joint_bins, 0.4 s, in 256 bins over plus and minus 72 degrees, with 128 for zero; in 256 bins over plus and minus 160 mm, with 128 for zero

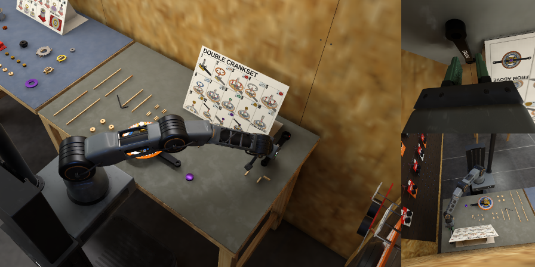R joints 43 74 46 40 38 111, 625 -427 50, 59 -2 -80, 3 100 0, 30. Torso joints 584. Base. Camera -278 -723 1273, 51 36 -78, 58 -82 0

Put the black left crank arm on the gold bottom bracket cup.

128 131 125 126 128 129 81 128 128 128 128
